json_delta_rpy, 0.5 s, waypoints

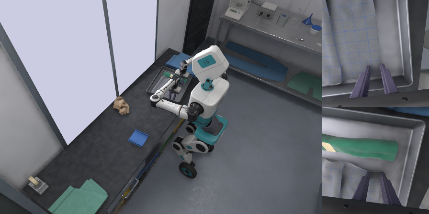R 416 -236 18, 1 0 -100, -98 -20 -1, 28. L 372 -21 19, 1 0 -100, -98 -21 -1, 28. Base. Camera -290 1231 1639, 33 -53 -78, -81 -58 6

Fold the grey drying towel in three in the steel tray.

{"right": {"position": {"x": 0.1, "y": 0.1, "z": -3.2}, "grip": 0.19}, "left": {"position": {"x": 0.4, "y": -0.5, "z": -4.1}, "grip": 0.19}}
